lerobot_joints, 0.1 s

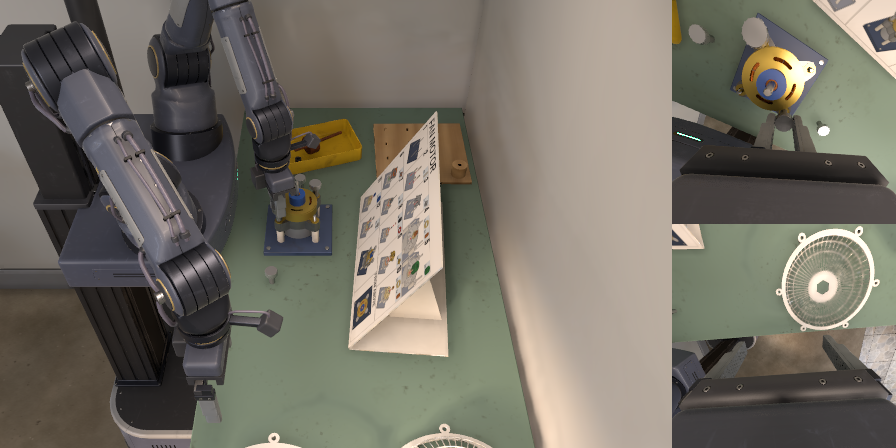R joints 21 1 -37 101 -11 62 -53, 231 -542 256, 0 0 -100, 0 -100 0, 110. L joints -59 46 -11 118 -9 33 82, 276 -58 117, 0 0 -100, 41 -91 0, 24. Torso joints 580. Base. Camera 402 -1026 1086, 0 69 -73, 100 0 0
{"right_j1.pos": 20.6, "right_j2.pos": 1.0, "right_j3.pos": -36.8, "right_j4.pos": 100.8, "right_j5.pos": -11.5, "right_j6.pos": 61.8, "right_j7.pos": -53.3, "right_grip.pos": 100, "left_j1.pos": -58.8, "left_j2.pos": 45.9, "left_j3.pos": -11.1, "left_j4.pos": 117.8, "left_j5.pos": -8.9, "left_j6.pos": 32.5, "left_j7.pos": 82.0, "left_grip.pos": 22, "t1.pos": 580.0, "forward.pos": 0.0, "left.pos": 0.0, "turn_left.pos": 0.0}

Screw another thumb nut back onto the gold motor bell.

{"right_j1.pos": 20.6, "right_j2.pos": 1.1, "right_j3.pos": -36.8, "right_j4.pos": 100.7, "right_j5.pos": -11.5, "right_j6.pos": 61.9, "right_j7.pos": -53.3, "right_grip.pos": 100, "left_j1.pos": -52.5, "left_j2.pos": 45.5, "left_j3.pos": -3.7, "left_j4.pos": 117.7, "left_j5.pos": -18.5, "left_j6.pos": 33.7, "left_j7.pos": 59.9, "left_grip.pos": 0, "t1.pos": 579.9, "forward.pos": 0.1, "left.pos": 0.2, "turn_left.pos": 0.0}
